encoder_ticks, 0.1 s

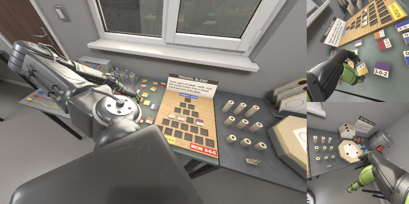R joints 129 40 -84 101 -87 97 -119, 446 -145 479, 0 0 -100, 100 0 0, 96, tips 15 -12 123, 21 106 124, 4 106 125, -13 107 122, -28 104 102. L joints 68 124 -117 100 -21 33 80, 152 564 38, 2 -1 -100, -94 34 -2, 48, tips 15 -15 124, 24 -78 125, 6 -78 126, -10 -41 66, -21 -39 59. Torso joints 390. Base. Head 63 49. Camera 56 71 596, 30 58 -75, 89 -46 0
3515,2501,1092,3195,1058,3150,697,96,15,-12,123,21,106,124,4,106,125,-13,107,122,-28,104,102,2821,3457,722,3184,1807,2418,2957,48,15,-15,124,24,-78,125,6,-78,126,-10,-41,66,-21,-39,59,390,0,0,2048,2759,2602

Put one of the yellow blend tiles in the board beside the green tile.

3515,2501,1092,3195,1058,3150,698,96,15,-12,123,21,106,124,4,106,125,-13,107,122,-28,104,102,2827,3452,714,3179,1809,2417,2953,48,15,-15,124,24,-78,125,7,-77,126,-10,-41,65,-21,-40,60,390,0,0,2048,2757,2602
